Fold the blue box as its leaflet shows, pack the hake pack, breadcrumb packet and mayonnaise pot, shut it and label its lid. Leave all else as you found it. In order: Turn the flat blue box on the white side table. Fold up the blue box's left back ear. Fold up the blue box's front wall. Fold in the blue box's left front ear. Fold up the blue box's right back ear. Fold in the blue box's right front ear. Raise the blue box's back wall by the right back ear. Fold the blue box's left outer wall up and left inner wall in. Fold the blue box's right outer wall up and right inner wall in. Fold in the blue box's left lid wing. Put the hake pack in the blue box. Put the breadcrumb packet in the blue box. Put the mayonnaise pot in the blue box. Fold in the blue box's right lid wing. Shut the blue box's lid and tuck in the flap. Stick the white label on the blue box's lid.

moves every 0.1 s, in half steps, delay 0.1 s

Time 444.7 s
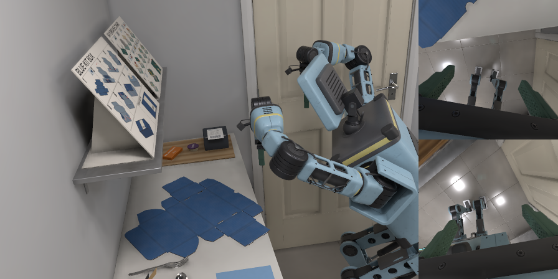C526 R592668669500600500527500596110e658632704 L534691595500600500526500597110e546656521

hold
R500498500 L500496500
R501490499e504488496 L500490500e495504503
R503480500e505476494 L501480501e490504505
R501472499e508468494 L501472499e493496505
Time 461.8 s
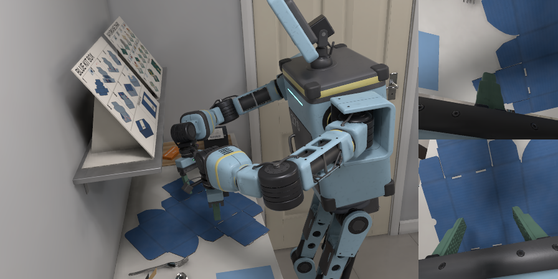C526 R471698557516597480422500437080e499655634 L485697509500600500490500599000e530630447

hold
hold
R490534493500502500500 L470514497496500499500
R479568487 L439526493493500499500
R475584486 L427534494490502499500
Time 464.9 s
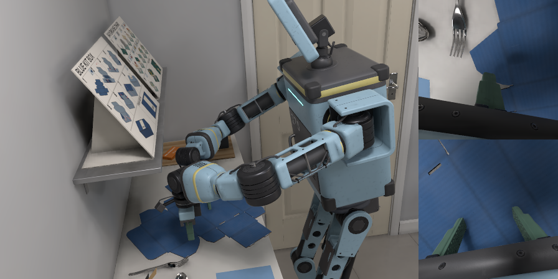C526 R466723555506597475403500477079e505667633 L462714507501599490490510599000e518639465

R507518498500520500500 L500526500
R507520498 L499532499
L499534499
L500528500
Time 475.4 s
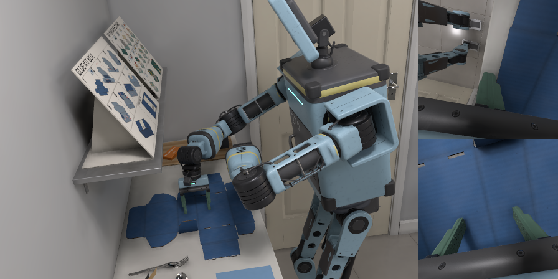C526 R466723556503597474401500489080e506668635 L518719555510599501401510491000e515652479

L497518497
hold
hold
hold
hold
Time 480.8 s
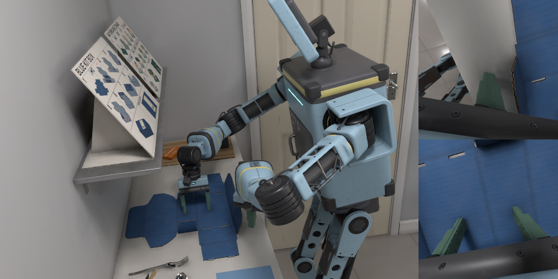C526 R465723556503597474401500490080e505668635 L513720523494600500409495541000e529643450

L451502491497500530500
L453496493497500530500
L453496495501498523500
L448498499510500509500
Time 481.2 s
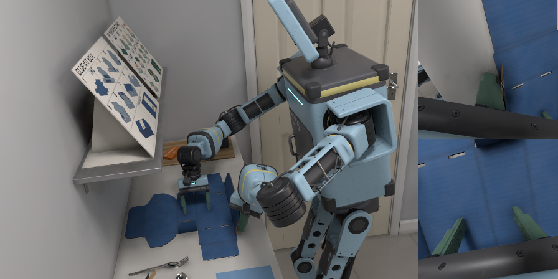C526 R465723556503597474401500490080e506668635 L502720521471596498412475541000e530644450

L444500506517500499500
L446500516522500493500
L454500531525502490500
L463500545524502492500e485500516
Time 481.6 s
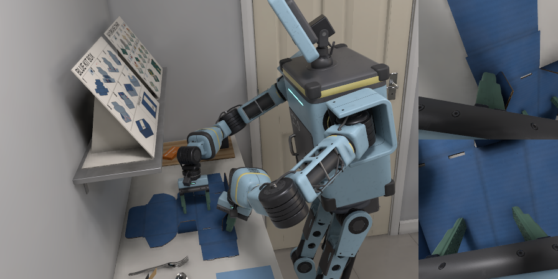C526 R465723556503597474401500490080e506668635 L491720525475596513412472538000e530644449

L479500554519502493500
L496500555511500497500
L510502549507500498500
L518502543
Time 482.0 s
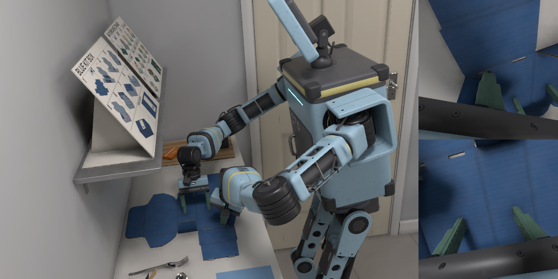C526 R465723556503597474401500490080e505668635 L489720536479595523411472535000e526646454

L503502521503498494500
L471502487503494481500
L443496465506488473500
L433490461505482470500
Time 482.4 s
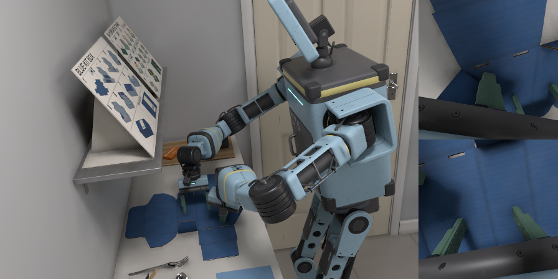C526 R465723556503596474401500490080e505668635 L486720536486596524408479532000e525646456

R503510503 L445472472507480474500
R502490507 L471448487509480484500
R507478525 L499432504509478490540
R514472553499502501500 L520426523509478490540e501466490
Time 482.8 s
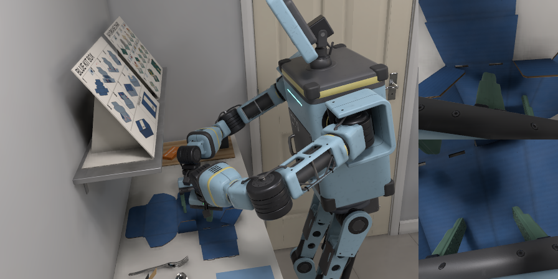C526 R466721558503597474401500489080e505667638 L477709532498595530401494514000e524641455

R521488573 L539436543508476488540
R522506574e518500573 L560454559505474488540
R519516554 L570472568504478490540
R510524525 L572490570503482494540
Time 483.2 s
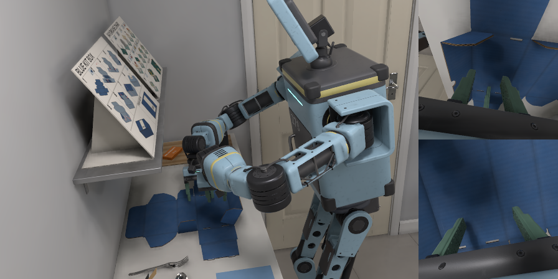C526 R470720572502596474400499491080e509668653 L489698544500594534400501496058e523636456

R505528507 L562504563501488496500
R501526501 L548516554
R499520501 L530516538
R499520501 L514510518
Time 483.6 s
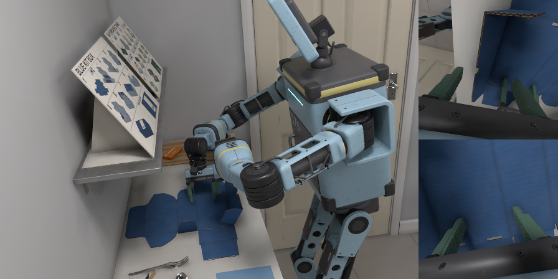C526 R470723573503596473400500490080e510669653 L500700555499594534400503491084e519638462

hold
hold
hold
L486522501
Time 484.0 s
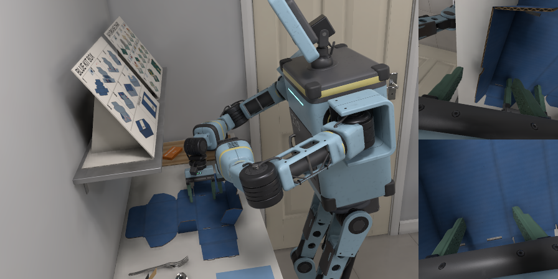C526 R470723573503596473400500490080e510669653 L500700556500594535400503491084e519639463

L476544503
L477552501
L480546498500498500500
L469524496
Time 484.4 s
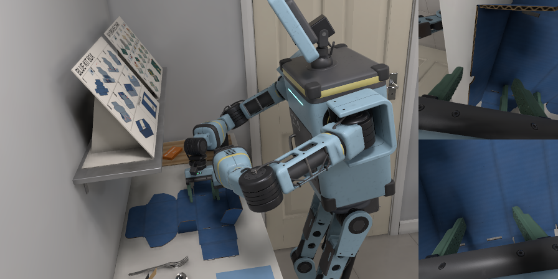C526 R470723573503596473400500490080e510669653 L496710556500594534400503491084e519644465

L453500495
L450490496
L459498495e492490509
L476522497
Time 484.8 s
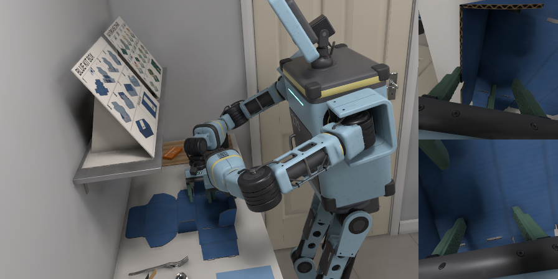C526 R470723573503596473400500490080e510669653 L487710555500594535401503490084e517643467

L489542498
L497550500
L497544500
L497536500
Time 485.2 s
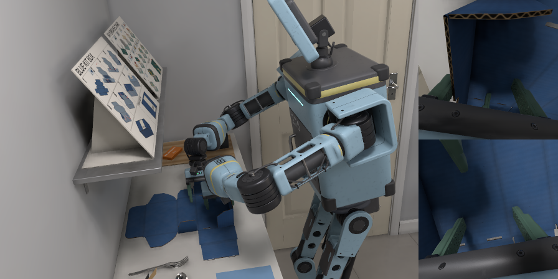C526 R470723573503596473400500490080e510669653 L486719555500594534401503490084e518648469

R499516501 L497528500
R499498510 L497522500
R495480520503502500460 L497520500
R486474522504516498460 L500520500
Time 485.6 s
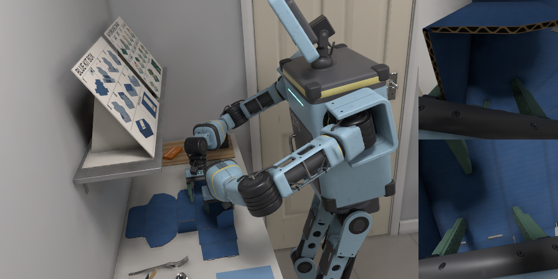C526 R471722574503597474400501491079e510669654 L486721555498594535401502490083e518649469

R480482520507530495460
R477490520507536493460
R476490518507536493460
R476490521508536494470
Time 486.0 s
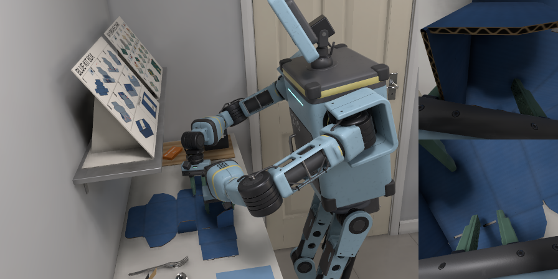C526 R467718579501598478401504513022e509667655 L486721555497594535401500490083e518649469

R477492520508536494500
R478492521508538494500
R478494521508538494500
R480496522510536495500
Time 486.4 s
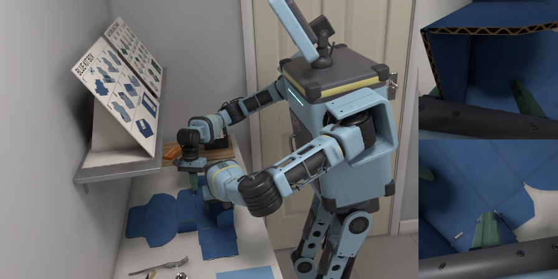C526 R462716584500599485410507543000e508665654 L486721555497594534401500490083e518649469

R481498521510536495500
R481498524510536498500
R483500525508536500500
R486502528511536499500
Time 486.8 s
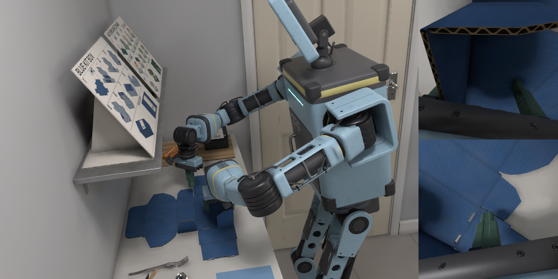C526 R458715589499600492426504567000e507664654 L486721555497594534401500490083e518649469

R487502526511536499500e497492500
R486502525511536499500
R484502526508538500500
R486504525508538500500
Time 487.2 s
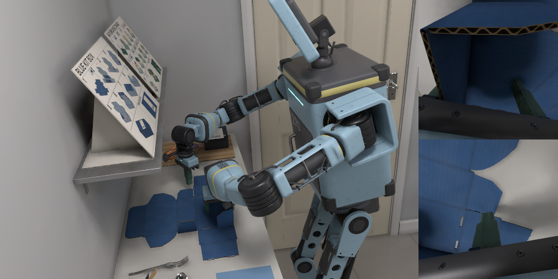C526 R456715595498600500447499585000e507663653 L486721555497594535401500490083e518649469

R487506526511536499500
R488512522510536501500
R491520519507538501500
R494528516506538503500
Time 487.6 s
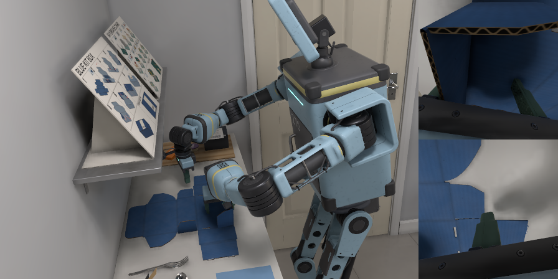C526 R454717600499600508473492596000e507664652 L486721555497594534401500490083e518649469

R496532513504534504500
R499534507503520503500
R497530503
R497520500
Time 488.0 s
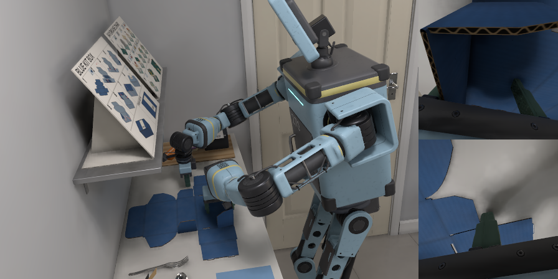C526 R454724602499599511490489599000e508667651 L486721555497594534401500490083e518649469

hold
hold
R491502492
R486500482
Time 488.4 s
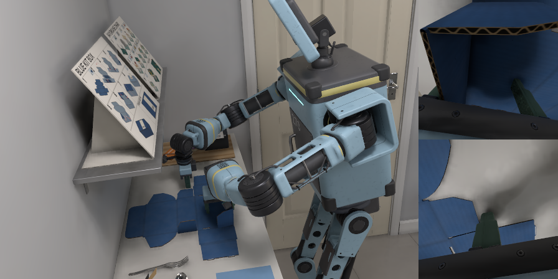C526 R454724601499599511490489599000e508667650 L486721555497594534401500490083e518649469

R488500481
R495498488
R497492492
R498486493
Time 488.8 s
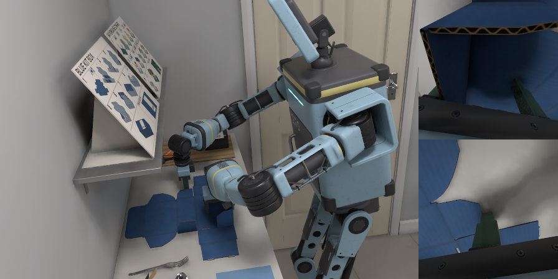C526 R452724599499599511490489599000e507667648 L486721555497594534401500490083e518649469

R499478489
R501472487
R500468482
R502468477
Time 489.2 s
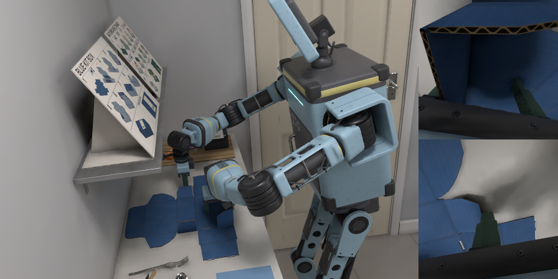C526 R452718598498599511489488599000e506665647 L486721555497594534401500490083e518649469

R503470470496500499500e490484491
R502474464493500499500
R503482457489498498500
R504490450481498497500
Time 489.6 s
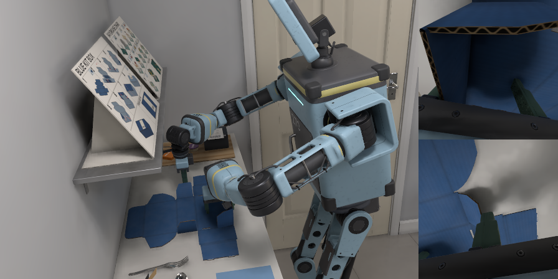C526 R453711591499600507490493599000e504662645 L486721555496594534401500490083e518649469

R504502447476500497500
R503506449473500497500
R503516455470500497500
R502526459469500496500
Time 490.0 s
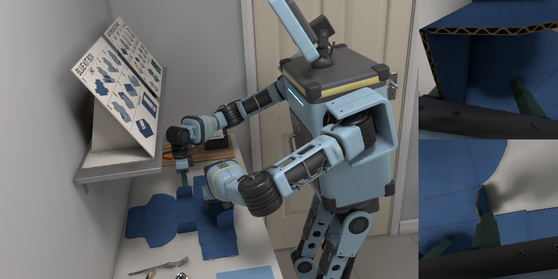C526 R454712580501599488489512599000e505666643 L486721555496594534401500490083e518649469

R501536469470500497500
R500540476473500497500
R498538487483500498500
R498528496494498500500
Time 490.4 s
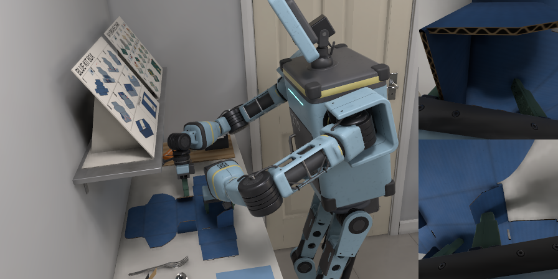C526 R455720575503595469490531595000e509672644 L486721555496594534401500490083e518649469

R498496520507490504500
R500468545516480506500
R506462559517476508500
R519476563516476509500
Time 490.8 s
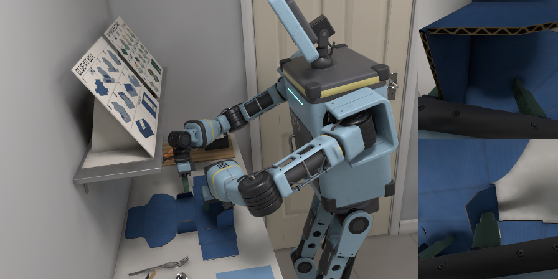C526 R456715583502598478477522595000e509669649 L486721555496594534401500490083e518649469

R532492566515476511500
R542504570515476511500
R545510570516476512500e529494572
R540510566515478511500
